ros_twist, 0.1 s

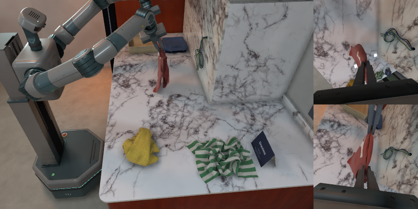R 750 -75 327, 33 38 -86, 93 1 36, 9. L 750 92 327, 34 -38 -86, 93 0 36, 7. Base. Camera 635 -1244 959, 6 75 -66, 100 -8 -1

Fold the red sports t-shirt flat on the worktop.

right_twist: {linear: {x: 0.097, y: -0.004, z: -0.015}, angular: {x: 0.00, y: 0.00, z: 0.00}}
right_gripper: {position: 0.006}
left_twist: {linear: {x: 0.091, y: -0.003, z: -0.011}, angular: {x: 0.00, y: 0.00, z: 0.00}}
left_gripper: {position: 0.005}
cmd_vel: {linear: {x: 0.000, y: 0.000}, angular: {z: 0.00}}
